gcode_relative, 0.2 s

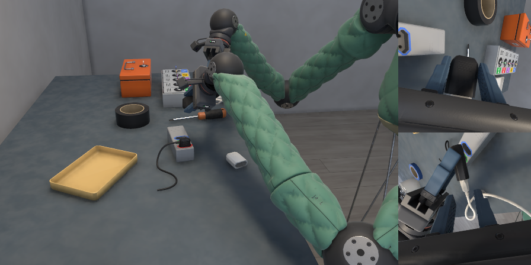R 575 -360 180, 41 56 -72, -46 -56 -69, 29. L 643 -346 135, 26 -72 -65, -20 -69 69, 41. Camera 908 592 528, -27 -85 -45, -95 30 0

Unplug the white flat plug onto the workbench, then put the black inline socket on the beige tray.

T1 G91 G1 X2.0 Y3.9 Z-4.7
T2 G91 G1 X0.0 Y0.0 Z0.0 A0.0 B0.0 C0.0 S31.3
